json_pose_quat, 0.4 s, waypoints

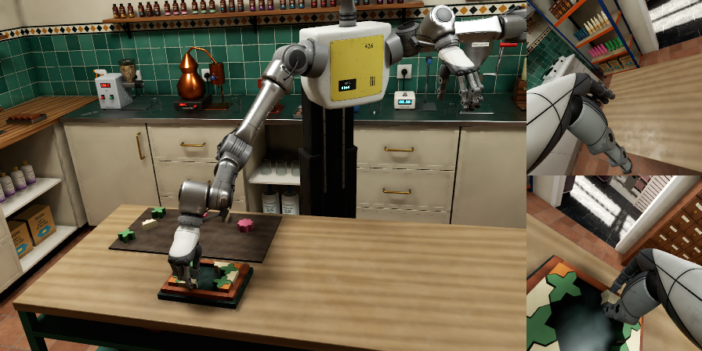R 552 -753 888, 0 0 -100, 79 -62 0, 9, tips 15 32 134, 18 65 135, 7 48 68, -11 47 60. L 565 46 1263, 0 0 -100, -100 0 0, 104, tips 9 10 133, 25 -112 135, 6 -113 135, -11 -113 131. Base. Camera 1588 -875 1631, -87 29 -40, 34 94 -7
{"right": {"position": [0.552, -0.753, 0.888], "rotation": [0.001, -0.899, -0.438, -0.002], "gripper": 0.009, "thumb": [0.015, 0.032, 0.134], "index": [0.018, 0.065, 0.135], "middle": [0.007, 0.048, 0.068], "ring": [-0.011, 0.047, 0.060]}, "left": {"position": [0.565, 0.046, 1.263], "rotation": [0.000, 0.707, -0.707, -0.001], "gripper": 0.104, "thumb": [0.009, 0.010, 0.133], "index": [0.025, -0.112, 0.135], "middle": [0.006, -0.113, 0.135], "ring": [-0.011, -0.113, 0.131]}, "base": [0.000, 0.000, 0.000]}

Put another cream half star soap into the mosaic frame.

{"right": {"position": [0.532, -0.757, 0.910], "rotation": [0.002, -0.889, -0.458, -0.002], "gripper": 0.017, "thumb": [0.015, 0.028, 0.135], "index": [0.016, 0.074, 0.135], "middle": [0.007, 0.047, 0.078], "ring": [-0.011, 0.044, 0.070]}, "left": {"position": [0.565, 0.046, 1.262]}}
